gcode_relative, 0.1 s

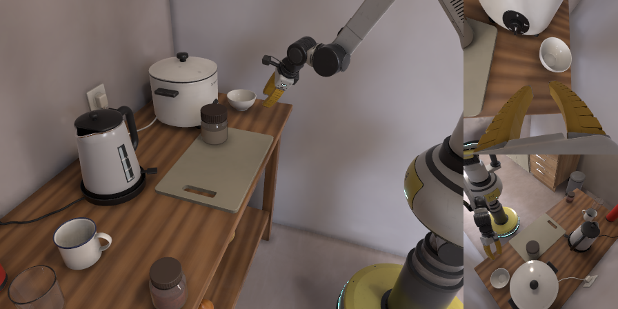R 644 -277 92, 47 -31 -83, 22 -87 45, 36. Camera 371 845 644, 28 -77 -57, -94 -34 1

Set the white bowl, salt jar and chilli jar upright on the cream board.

G91 G1 X14.9 Y0.4 Z-0.4 A0.0 B-0.1 C0.8 S35.7
